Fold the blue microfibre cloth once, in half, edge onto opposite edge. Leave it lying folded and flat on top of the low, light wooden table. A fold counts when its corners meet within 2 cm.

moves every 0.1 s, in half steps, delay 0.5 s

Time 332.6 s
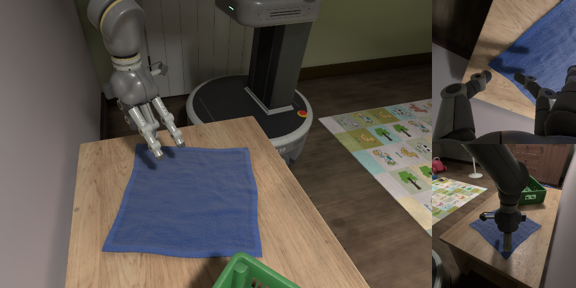C541 R456611388502600498570497429045t500461676i530624658m500530677r470624657e481471453

hold
R500512500
R500530500
R498544499
R498548499
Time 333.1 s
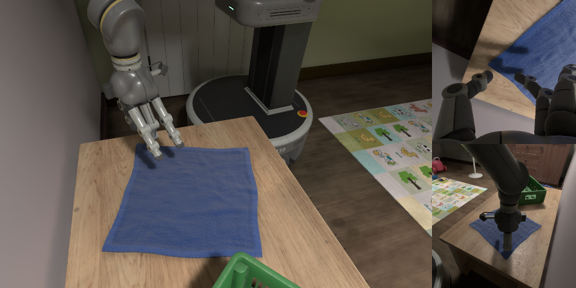C541 R456611388502600498570497429045t500464675i530621661m500533678r470621661e481471453

R500542500
R500530500
R500524500
R500524500
R500518500
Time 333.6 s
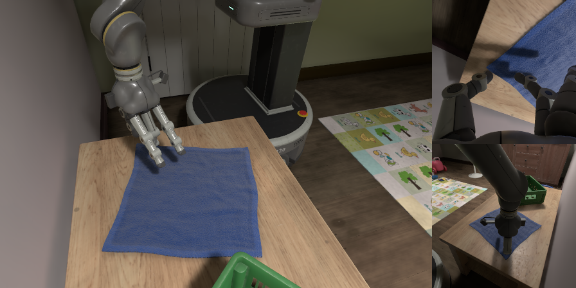C541 R455618388502600498570497429046t500464675i530625657m500533678r470625657e480475451

hold
hold
Rm500499500
R503502497t500504501m500495500
R504502495
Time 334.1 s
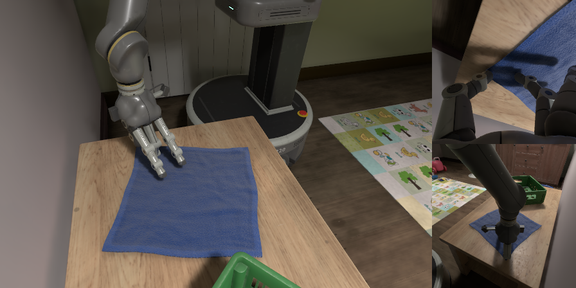C541 R455626388502600498570497429046t500464675i530625657m500533678r470625657e478481448

R507502494m500495500
R507504494t500505500m500495500
R507504494t500506500m500495500
R508504493m500495500
R508504493t500506500m500495500
R508504493t500506500m500495500
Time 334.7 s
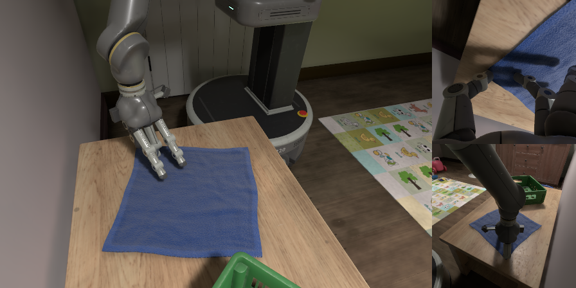C541 R456626387502600498570498429041t500466676i530625657m500530678r470625657e478482447

R507504494t500506500m500496500
R507504494t500506500m500496500
R509502495t500506500m500496501
R509502495t500505500m500496501
R506504496t500505500m500495500
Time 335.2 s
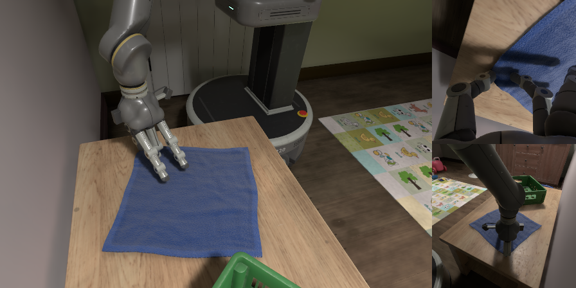C541 R457626385501600498570498429028t500472676i530625657m500522678r470625657e480482446

Rt500505500m500494500
Rt500505500m500495500
R500500500t500505500m500495500
R503482499t500505500m500494500
R503462497t500506500m500494500
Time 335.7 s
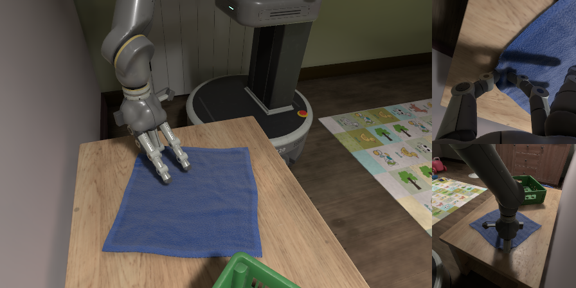C541 R459626384501600498570498429015t500479676i530625657m500516678r470625657e481482445

R504452495t500507499m500492499
R504456495t500506498i500499501m500492497r500499501
R503474497t500511496i500496503m500484493r500496503
Rt500515493i500492506m500478489r500492506
R500500500t500516493i500493506m500477489r500493506
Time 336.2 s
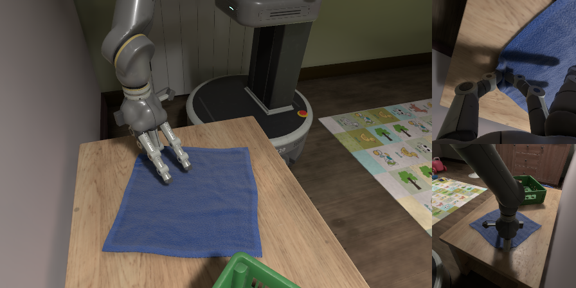C541 R460625383502600498570498429003t500484677i530625657m500510679r470625657e481481446

Ri500492506r500492506
Ri500492506m500477489r500492506
Ri500492506r500492506
R501498498500498500500i500492505m500478489r500492505
R513490495500490500500t500514494i500492505m500479490r500492505
